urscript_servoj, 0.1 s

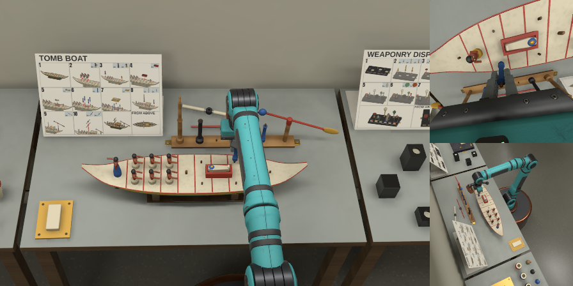R joints 7 -19 110 0 89 4, 457 -47 170, 1 0 -100, 18 98 0, 14. Camera -588 331 1696, 57 -17 -81, -22 -97 5
servoj([0.1165, -0.3339, 1.9179, -0.0004, 1.5509, 0.0657])
rq_move(222)

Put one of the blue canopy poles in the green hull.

servoj([0.1215, -0.3316, 1.9411, 0.0086, 1.5345, 0.0603])
rq_move(255)
